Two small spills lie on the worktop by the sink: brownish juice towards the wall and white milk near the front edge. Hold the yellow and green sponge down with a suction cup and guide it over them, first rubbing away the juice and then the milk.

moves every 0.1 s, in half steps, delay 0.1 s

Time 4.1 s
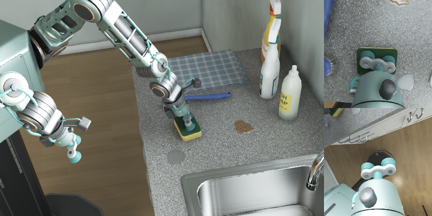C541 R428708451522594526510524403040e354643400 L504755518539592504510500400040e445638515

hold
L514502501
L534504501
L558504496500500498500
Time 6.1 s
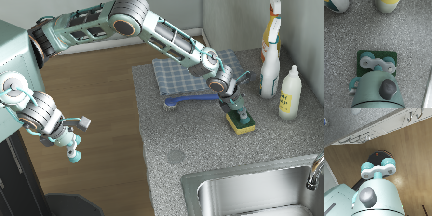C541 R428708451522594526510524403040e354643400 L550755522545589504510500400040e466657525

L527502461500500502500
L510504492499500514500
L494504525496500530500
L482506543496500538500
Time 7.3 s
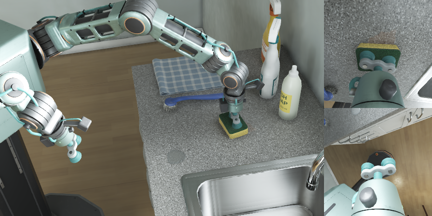C541 R428708451522594526510524403040e354643400 L539756517504600500510500400040e472661534

L429502458
L431502459e467464472
L431502459
L429502458
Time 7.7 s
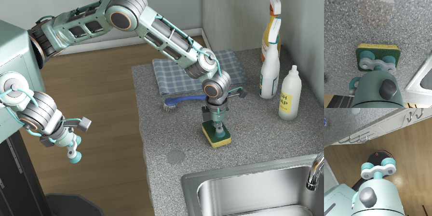C541 R428709450522594526510524403040e354643400 L524756508504600500510499400040e465653527

L433502461
L446500468
L464502478
L480502488
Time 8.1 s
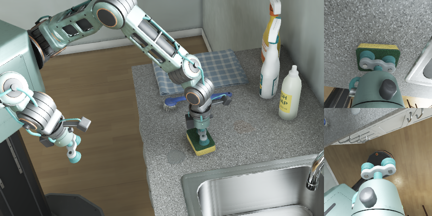C541 R428708450522594526510524403040e354643400 L512756501504600500510500400040e458647521

hold
hold
hold
L486502497
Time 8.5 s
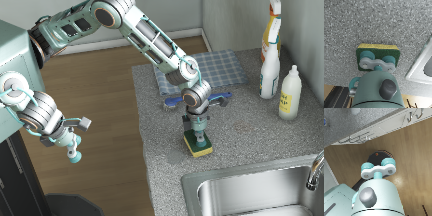C541 R428708451522594526510524403040e354643400 L511756500504600500510500400040e457646520

L473504492
L454502486
L441502481
L431502479
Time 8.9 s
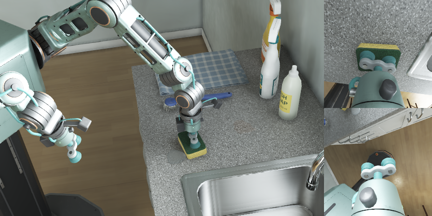C541 R428708451522594526510524403040e354643400 L504756498504600500510499400040e454644519

L431502479
L440502483
L454502484500502498500e476486489
L478500477503502484500
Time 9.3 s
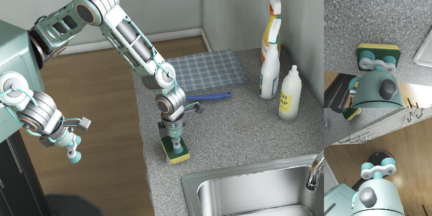C541 R428708450522594526510524403040e354643400 L491756494504600500510500400040e447640515

L499500467504500470500
L513498458504500462500e451506451
L519496459503500460500e465508464
L514498491503500466500e481500484
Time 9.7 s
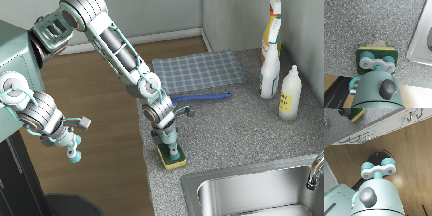C541 R428708450522594526510524403040e354643400 L491756487524597502509500400040e439640508

L504500529502500472500e491492502
L500500549e499488512
L500500549e505490515
L513500517500500498500e509500506
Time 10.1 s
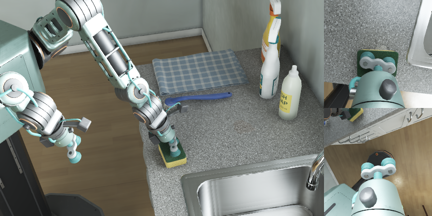C541 R428708450522594526510524403040e354643400 L492755492539592503509500400040e437638507

L523500478e508512493
L531502460e507518487
L531502462e509520488
L524500493500500498500e510510500
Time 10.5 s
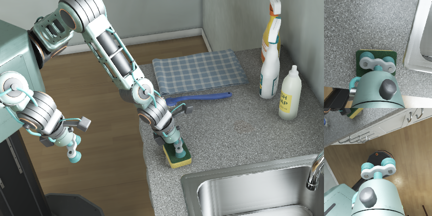C541 R428708450522594526510524403040e354643400 L496755489539592504509500400040e438640507

L516500530
L514502560
L515502573
L518502578
